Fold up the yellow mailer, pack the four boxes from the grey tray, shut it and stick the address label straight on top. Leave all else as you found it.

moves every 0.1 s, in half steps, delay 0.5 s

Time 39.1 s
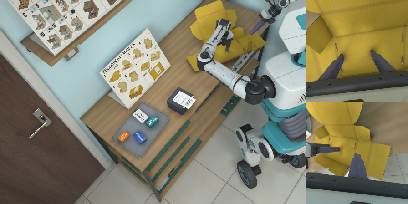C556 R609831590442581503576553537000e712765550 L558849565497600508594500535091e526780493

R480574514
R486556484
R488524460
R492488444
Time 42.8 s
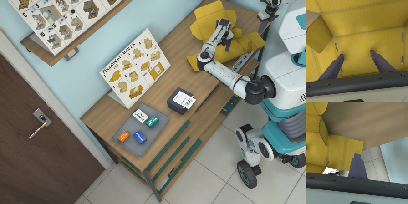C556 R629840594487599504593511536000e698755551 L558849565497600508594500535091e526780493

R498522502
R496542500e490512504
R490550498
R484542498
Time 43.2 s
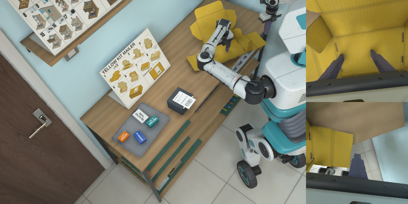C556 R636842594500600500593500536000e695756551 L558849565497600508594500535091e526780493

R482518496496500506500
R482488494494500516500
R478456492490500528500
R466434488484500540500
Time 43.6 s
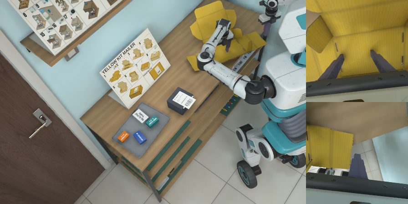C556 R636847594500600500593500536000e694757551 L558849565497600508594500535091e526780493

R446420480480498548500e550504494
R430420475480498548500e536506494
R418432469484500542500e516510500
R410448467486500534500e498512502
